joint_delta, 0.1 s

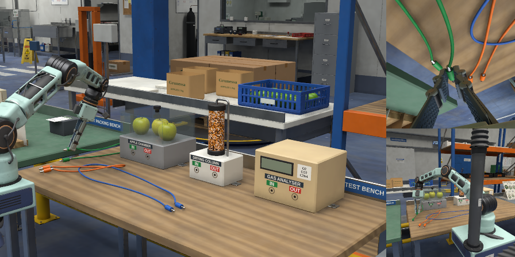R joints -13 59 23 55 0 85 -128, 528 304 78, -38 16 -91, -40 -92 1, 14. Torso joints 286. Base. Camera -739 -1525 651, 72 66 -22, 67 -74 0

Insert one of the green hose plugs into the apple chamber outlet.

R546445494582548438588486 B500500500
